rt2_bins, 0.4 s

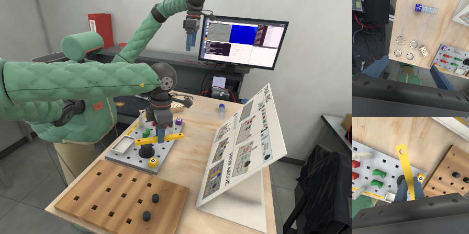R 650 -376 1186, 0 -1 -100, 56 -83 1, 17. L 632 111 1401, 0 0 -100, 0 -100 0, 110. Base. Camera 817 -861 1581, -20 83 -52, 96 27 6

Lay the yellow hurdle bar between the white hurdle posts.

0 108 171 136 129 128 71 236 128 128 128 128 128 128 0 128 128 128
